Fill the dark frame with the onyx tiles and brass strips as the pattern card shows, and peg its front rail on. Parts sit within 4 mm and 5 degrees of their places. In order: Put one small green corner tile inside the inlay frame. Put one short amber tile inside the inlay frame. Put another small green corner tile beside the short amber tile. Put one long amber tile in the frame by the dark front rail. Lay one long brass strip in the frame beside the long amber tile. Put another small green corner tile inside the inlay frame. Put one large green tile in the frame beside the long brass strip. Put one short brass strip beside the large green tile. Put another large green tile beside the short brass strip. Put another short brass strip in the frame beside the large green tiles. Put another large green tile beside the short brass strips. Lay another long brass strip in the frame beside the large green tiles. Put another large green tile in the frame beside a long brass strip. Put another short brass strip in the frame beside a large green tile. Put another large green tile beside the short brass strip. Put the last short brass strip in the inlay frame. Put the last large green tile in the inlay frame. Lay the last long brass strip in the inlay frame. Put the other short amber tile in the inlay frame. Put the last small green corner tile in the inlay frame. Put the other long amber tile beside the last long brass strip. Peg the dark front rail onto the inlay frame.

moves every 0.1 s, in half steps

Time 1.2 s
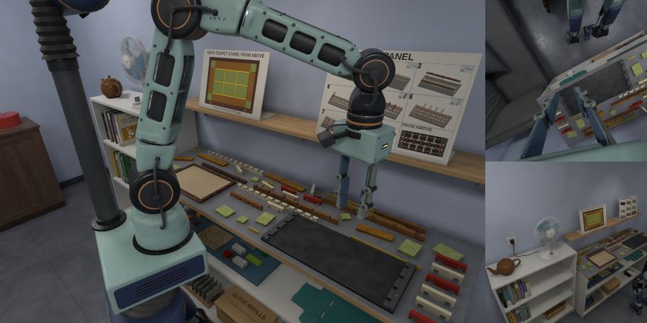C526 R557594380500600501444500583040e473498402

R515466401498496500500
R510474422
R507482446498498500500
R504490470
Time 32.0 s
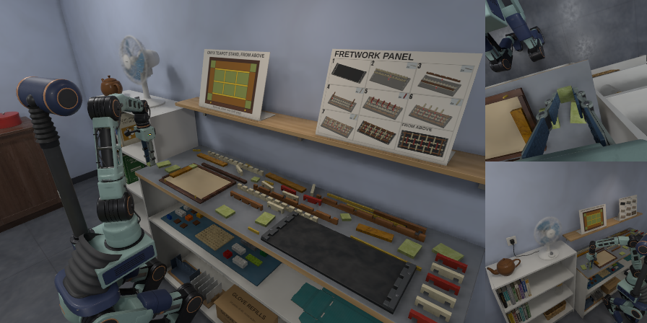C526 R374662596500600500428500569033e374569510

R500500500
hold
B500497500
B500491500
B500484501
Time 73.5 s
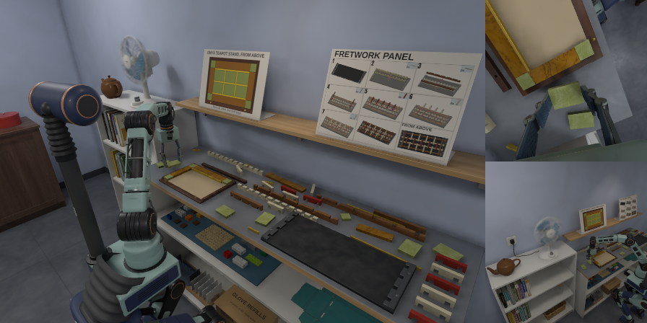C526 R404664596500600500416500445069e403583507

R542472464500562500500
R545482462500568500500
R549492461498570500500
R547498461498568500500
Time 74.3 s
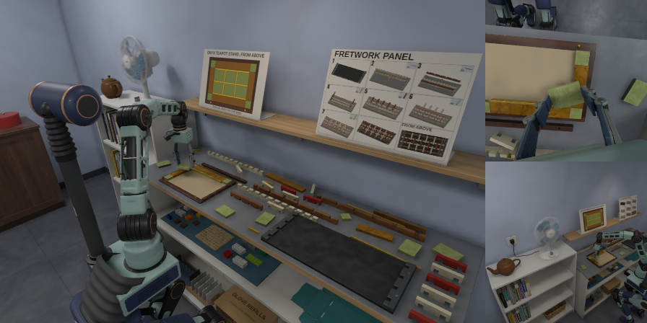C526 R424661579500600500410500544069e405574493

R532520472500548500500
R523518480500534500500
R515510489500522500500
R507504495500512500500
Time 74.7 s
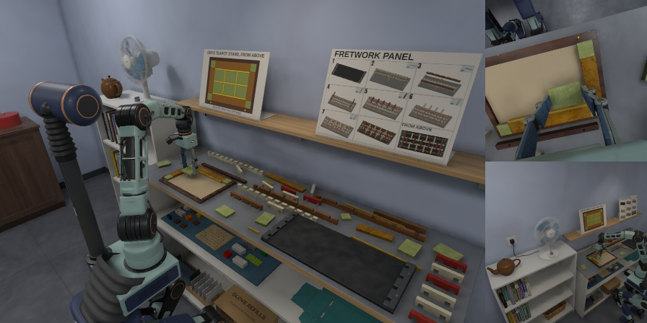C526 R429665574500600501426500567069e405573491

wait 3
R500498500
hold
R500498500
hold
hold
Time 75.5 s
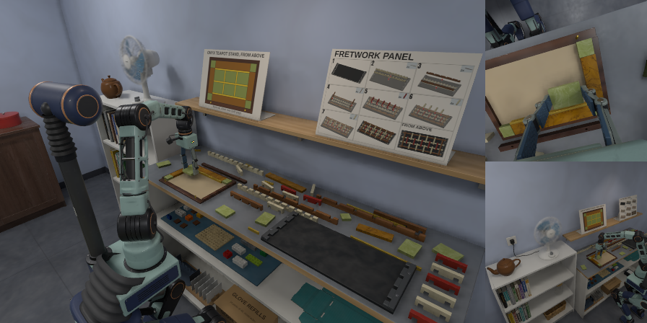C526 R429665574500600501427500569069e405573491

R500512498
R500522498498498500500
R500524500
R500516500
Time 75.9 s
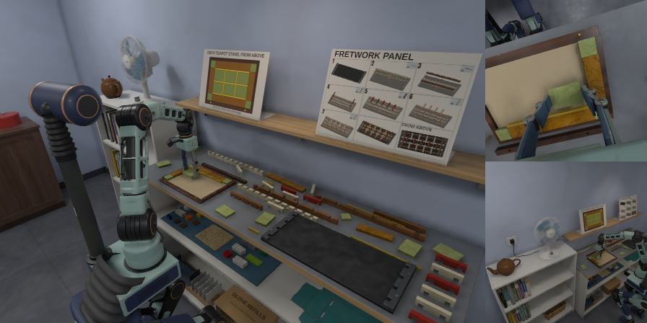C526 R429669574500600500427501568069e405573492

R500510500
R500508500
hold
hold
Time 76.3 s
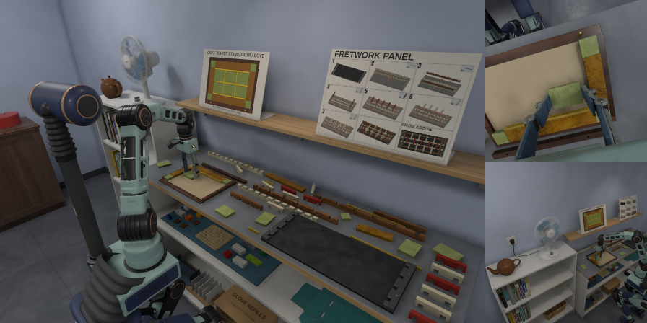C526 R429671574500600500427501568069e405574492

hold
R500500500500500500510
R500500500500500500507
hold
hold
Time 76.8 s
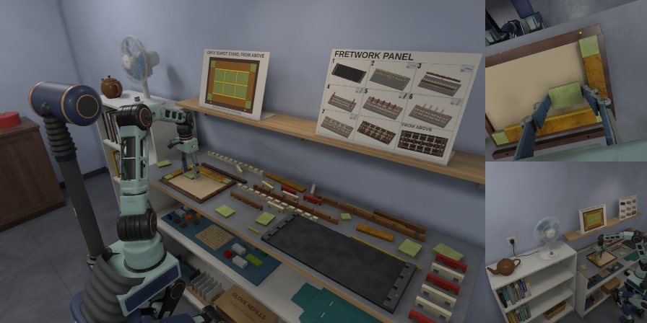C526 R429671574500600500427501568076e405574492

R500490500
R500474500
R499460514504498499500
R497456542509492498500
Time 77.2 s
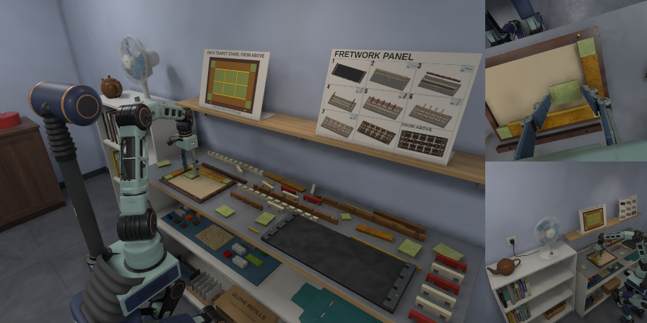C526 R429666575501600501426500568076e405573491

R493462572515486495480
R492474594522482492500
R492484607526478491500
R493494613527478489500e489522541
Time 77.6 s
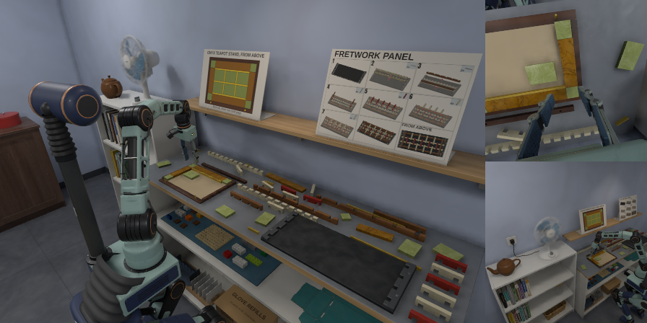C526 R428659594505599516418495557056e405576497

R493498613527480489500
R491500612527478487500
R493500613528478485500
R491500612528480485500
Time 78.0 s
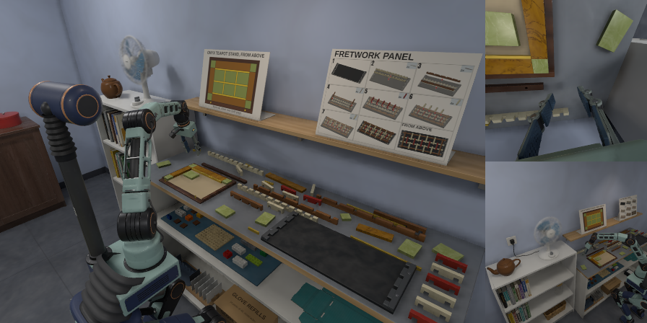C526 R426659619510593535409494542056e403583508

R491500611528480485500
R493502613528480485500
R494510607528482485500
R492520594525486487500
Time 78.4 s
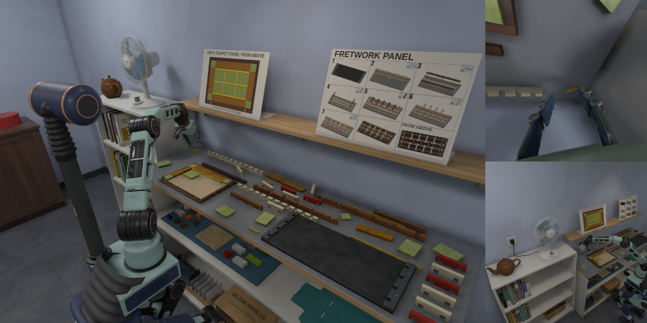C526 R425660643513584553404498527056e403592518

R495522574520490490500
R495518552516492493500
R500510531
R499504512504498499500
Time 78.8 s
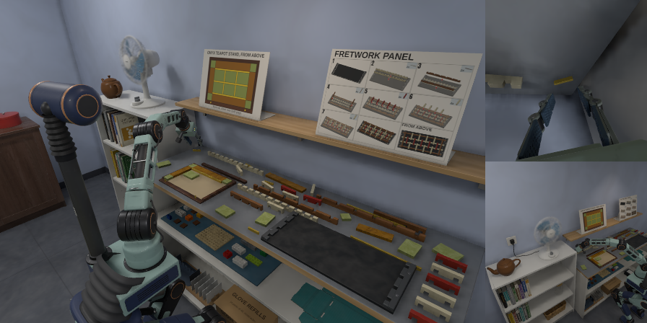C526 R424664655514577562402500521056e403599524

hold
hold
hold
hold
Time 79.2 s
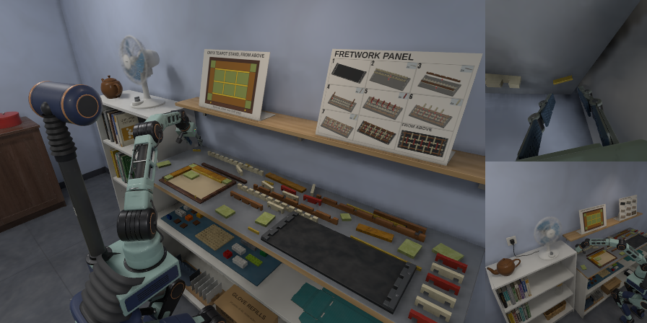C526 R424664655514577563402500521056e403599524

R502516498
R502532498
R500536500
R498528500
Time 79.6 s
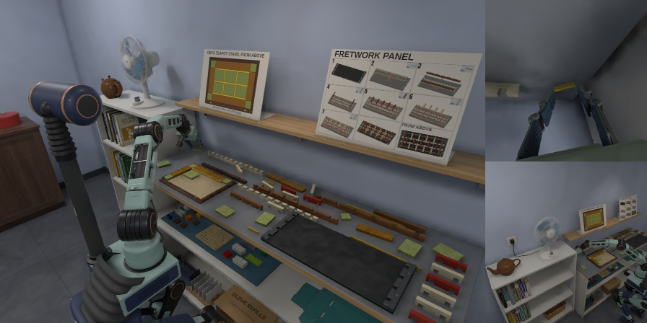C526 R424670655514577563402500521056e403600524

R500520500
R500512500
R500506500
hold
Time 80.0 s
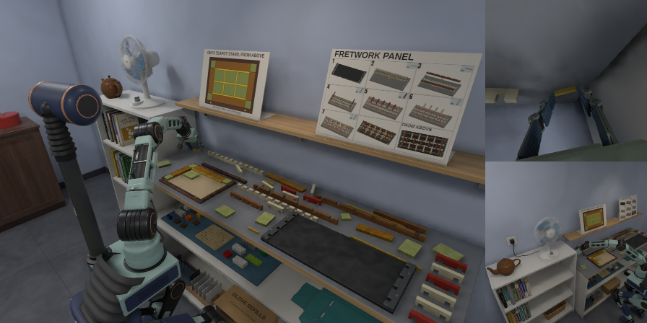C526 R424673655514577563402500521056e403600525

R500500500500500500482
hold
hold
hold
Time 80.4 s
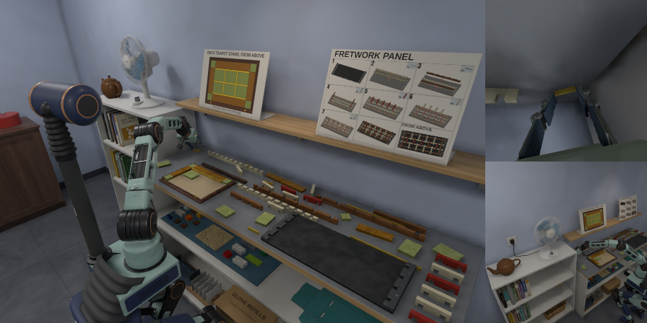C526 R424673655514577563402500521049e403600525

hold
hold
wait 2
R500476500
R501454494500498500500
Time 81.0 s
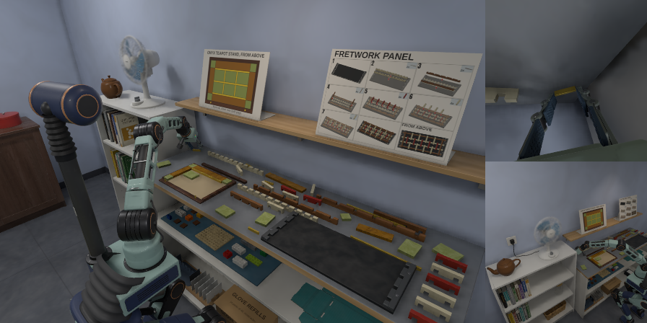C526 R424671655514577563402500521049e403600524

R507450469496492499500
R512462443494482499500
R515468417492474500500
R519472402489468502500
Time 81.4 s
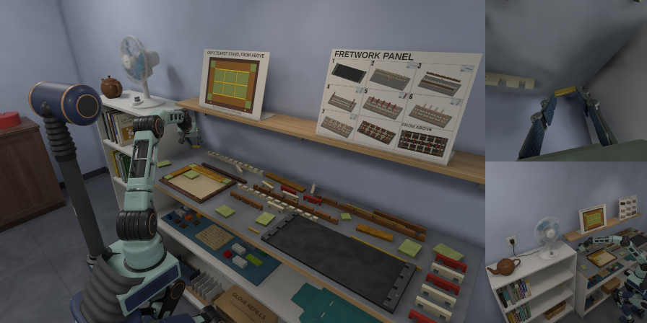C526 R426662643507579562400501509049e409589514

R518482393491464502500
R519494392492464500500
R517500391494464501500
R517502391494462501500
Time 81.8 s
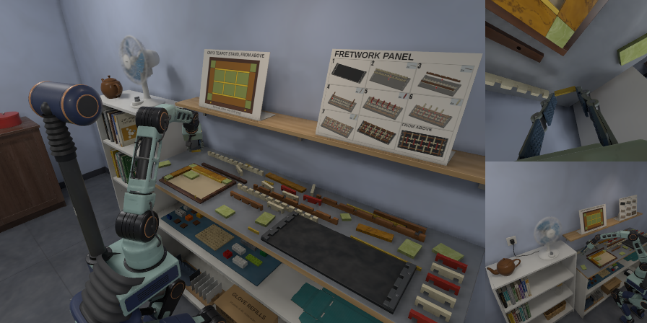C526 R430659623493581558401501486049e420577496

R519500390496462501500
R519502392498462502500
R521502390500462502500e510480441
R519502392501462504500
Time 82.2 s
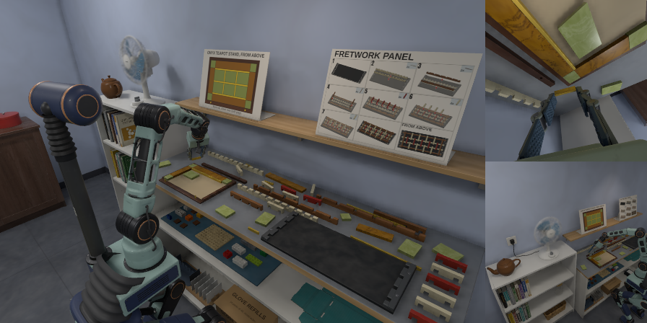C526 R434659596475581553410501456049e424571481

R518504393503462505500
R520508394503464505500
R517516408503468505500
R515524419503472505500
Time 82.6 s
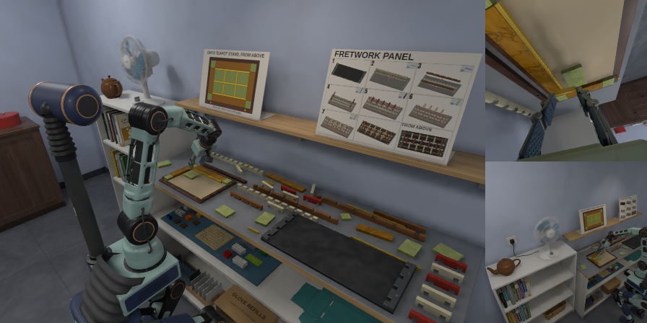C526 R438660574460578547424500435049e424568471

R510522441503480505500
R508514461501488504500
R504508480500494502500
hold
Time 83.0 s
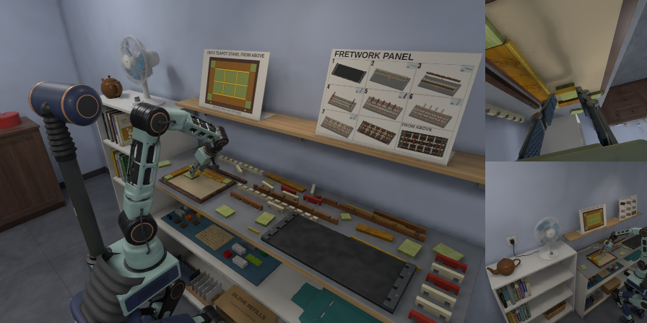C526 R440664564453576544431500427049e426568470

hold
hold
R500512500
R502524500500500498500
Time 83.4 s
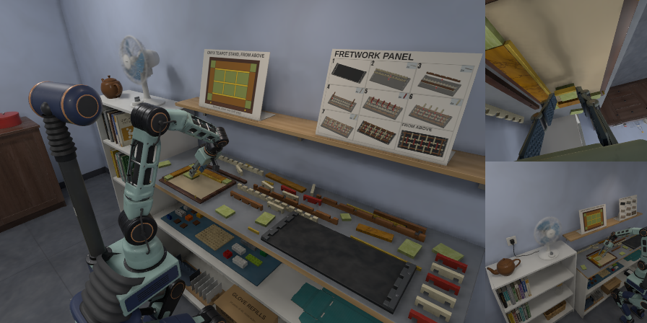C526 R440665564453576544431500427049e427569470

R502524500
R500518500
R500512500
R500508500
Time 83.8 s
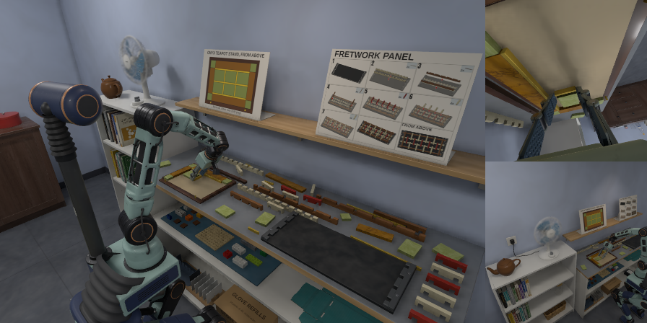C526 R440669564453576544431500427049e428569471

hold
hold
R498496500
R498486500
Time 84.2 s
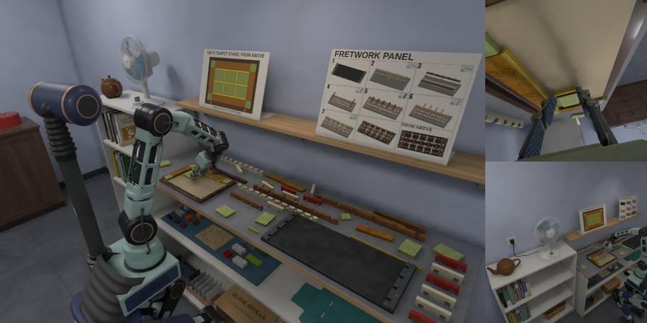C526 R440669564453576544431500427049e428569471

R500476500
R500472500
R500482500
R500494500
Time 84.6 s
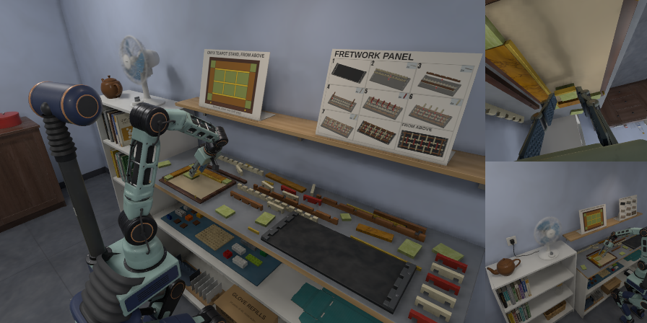C526 R440664564454577544431500427049e426568470

hold
hold
R500504500496500499500
R500508500495498497500
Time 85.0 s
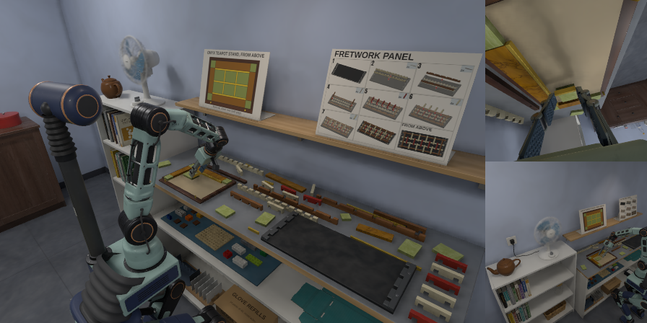C526 R440664564454578543432499427049e426569470

R500512502
R500516500
R500518500
R500516500
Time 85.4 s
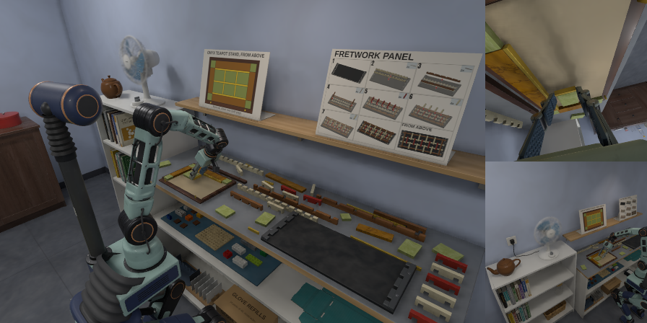C526 R440668565454578542432499427049e427569471

R500512500
R500508500
hold
hold
R500504500500500500510
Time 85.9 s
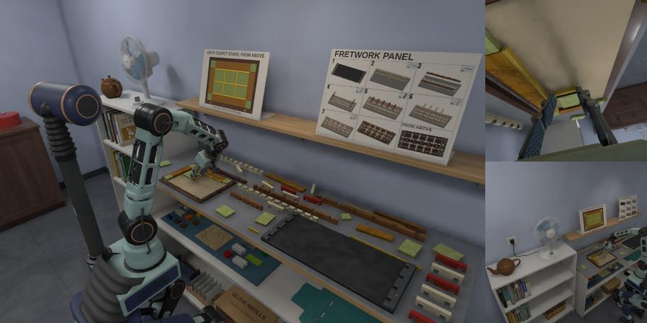C526 R440669565454578542432500427049e428569472

R500504500500500500507
hold
hold
hold
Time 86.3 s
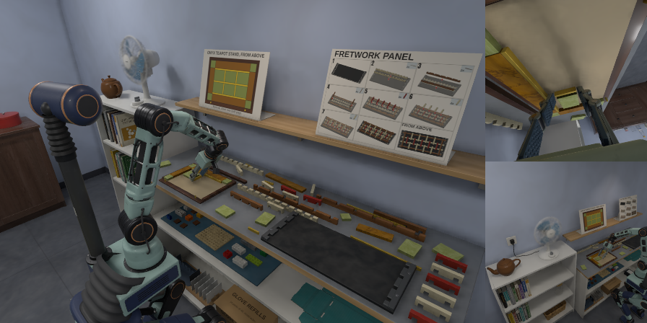C526 R440669565454578542432500427054e428569472

hold
R500492500
R500476500
R492464507499496494500
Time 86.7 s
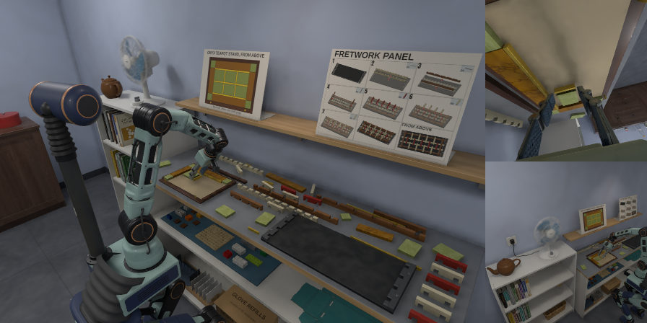C526 R440666565454578542432500427056e427569471

R477460520502490482500
R458464536504480470500
R443470549506474462500
R435478556505468458500
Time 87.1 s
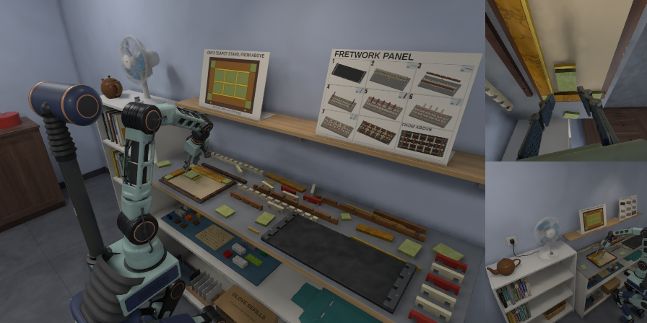C526 R429659574468587538447517417056e420567470

R435488556503466456500
R435496558501466455500
R433498557501464457500
R432498559499462457500
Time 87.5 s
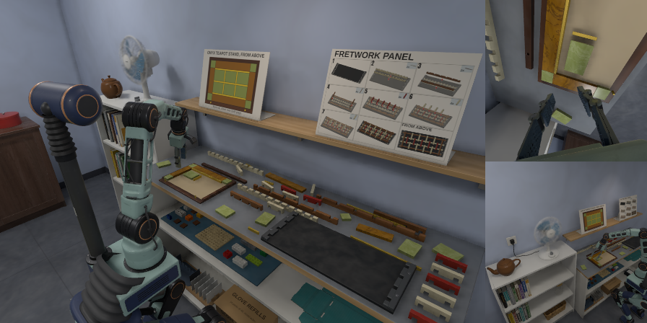C526 R417658585486594532476528407056e417568477

R433500557495462458500
R435502558493464458500
R435504558492462460500
R433506557490462461500
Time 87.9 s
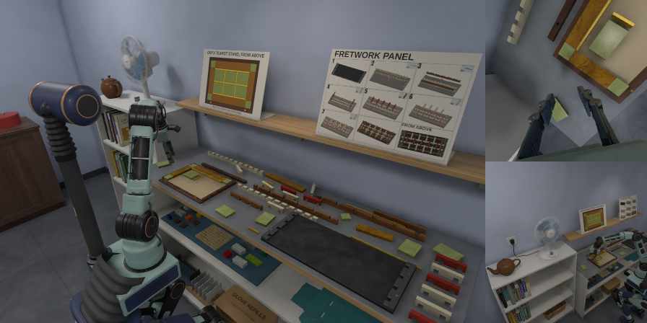C526 R400658599511596524517522404056e412575494

R435508558488462461500
R440514551487466465500
R445524546488470469500
R460526535490478478500
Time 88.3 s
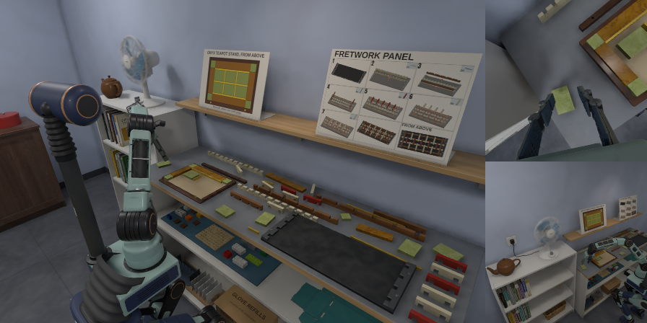C526 R387662610529594519544504410056e401588513

R472520525493484484500
R485512515498490491500
R495504505501496496500
R500500500
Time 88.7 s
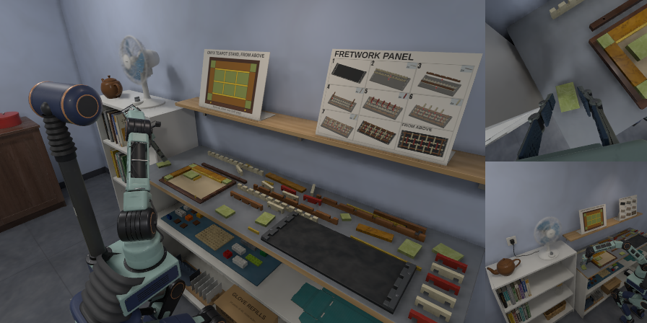C526 R385665613534592518549499413056e396594519

hold
hold
R500516502
R498530502
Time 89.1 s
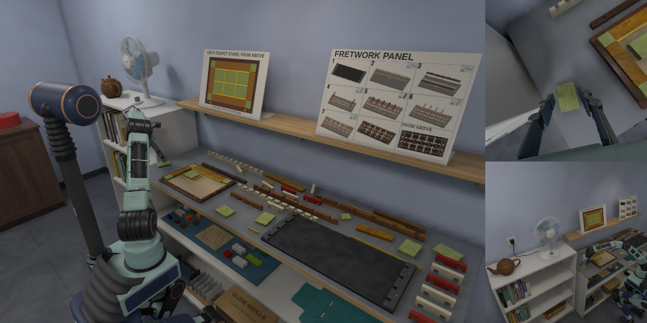C526 R384667613534592519549500413056e396594519

R500534500
R500528500
R500518500
R500512500
